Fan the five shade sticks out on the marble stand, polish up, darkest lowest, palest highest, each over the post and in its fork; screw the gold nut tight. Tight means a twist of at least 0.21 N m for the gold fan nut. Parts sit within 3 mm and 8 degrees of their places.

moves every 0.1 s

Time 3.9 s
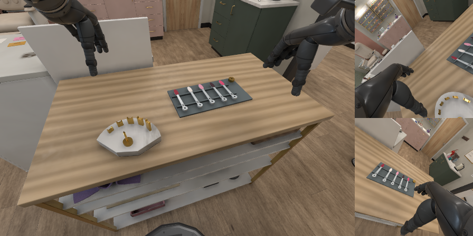C549 R566552331500600500488500599096t515488623i521606624m504606625r487607622l472604602e628544274 L452547342500600500512500401096t515512623i521394624m504394625r487393622l472396602e393530279

R499499499 L499499499
R499495498 L499495498
R499487497501500500500e497497504 L499487497501500500500e501491499
R500478497e495492505 L500478497e502483496
R499473497e494486505 L500472497e504477496
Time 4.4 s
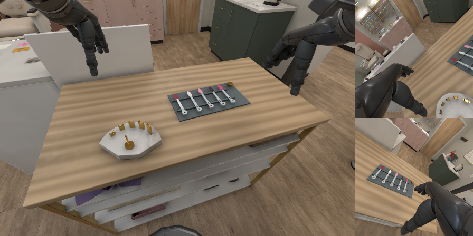C547 R566551333500600501488499599096t515488623i521606624m504606625r487607622l472604602e626548278 L452547344500600501512501401096t515512623i521394624m504394625r487393622l472396602e393532281

R499472498e494483505 L499473498e505476497
R499473500e494482505 L499474500e504476497
R499478501e495483502 L499479501e503478497
R499486501e498485499 L499487501499500500500e501482497
R499494501499500500500e499492499
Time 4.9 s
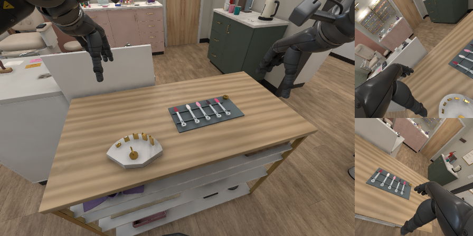C545 R565554339500600501488499599096t515488623i521606624m504606625r487607622l472604602e623553285 L451550350500600500512500401096t515512623i521394624m504394625r487393622l472396602e394534285

Re499500501 L499500499
hold
hold
hold
B500500502
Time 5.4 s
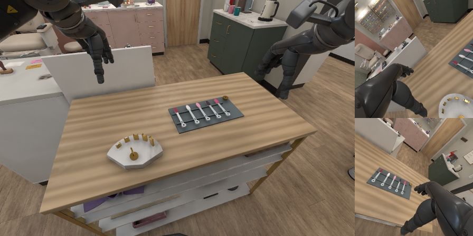C545 R565554340500600500487500599096t515488623i521606624m504606625r487607622l472604602e623553285 L451550350500600500512500401096t515512623i521394624m504394625r487393622l472396602e394533285

B501502512
B503504529
B505506546
B506508559
B506509563
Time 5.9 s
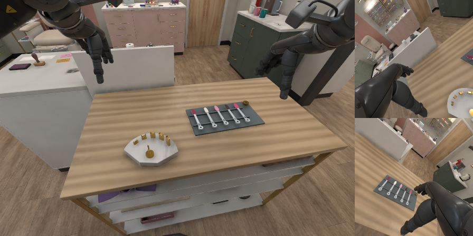C545 R564554340499600500487500599096t515488623i521606624m504606625r487607622l472604602e624553282 L451550350500600500513500401096t515512623i521394624m504394625r487393622l472396602e395533287

B506508560
B505506550
B503504534
B501502514
hold
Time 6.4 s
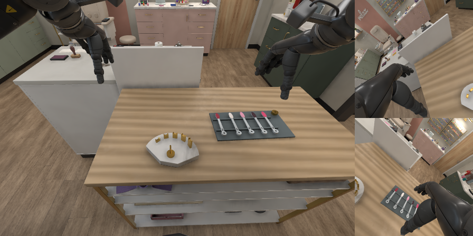C545 R565554339500600500488500599096t515488623i521606624m504606625r487607622l472604602e623553285 L451550350500600500512500401096t515512623i521394624m504394625r487393622l472396602e394533284

hold
hold
hold
hold
hold
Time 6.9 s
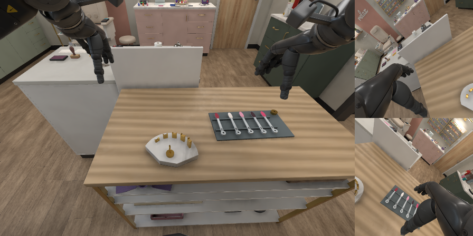C545 R565554340500600500487500599096t515488623i521606624m504606625r487607622l472604602e623553285 L451550350500600500512500401096t515512623i521394624m504394625r487393622l472396602e394533284

hold
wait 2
Ri501500500r500489501l500498501
Ri502500500m501500500r500458494l502476507
Rm502500500r502436467l506446496
Ri502500500m502500500r503448447l507438468
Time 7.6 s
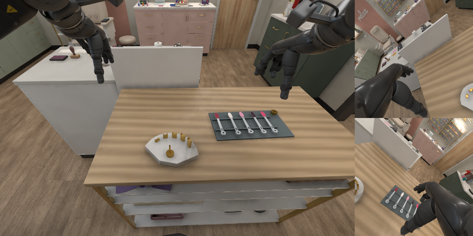C545 R565554340500600500487500599096t515488623i523605624m505606625r488565615l474579609e623553285 L451550350500600500512500401096t515512623i521394624m504394625r487393622l472396602e394533285

Rr502475453l504461454
Rl502487462
Rr500500493l500501483
Rr500501497
Rr500500498l501500498 L493499497
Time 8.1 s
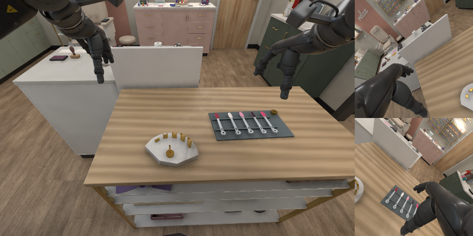C545 R565554340500600500487500599096t515488623i524605624m506606625r490540567l478539561e623553285 L451550350500600500512500401096t515512623i521394624m504394625r487393622l472396602e394533285

Rr500500499 L484499493
L472499489
L460499485
L454499484
L452499483
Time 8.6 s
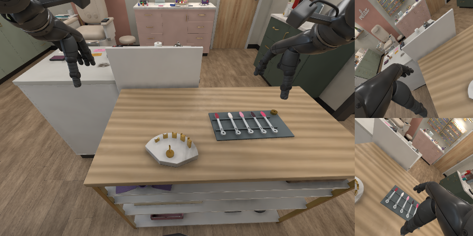C545 R565554340500600500487500599096t515488623i524605624m506606625r490540566l479539560e623553285 L436550345500600500513500401096t515512623i521394624m504394625r487393622l472396602e384536275

L464499487
L484499493
L497499498
hold
hold
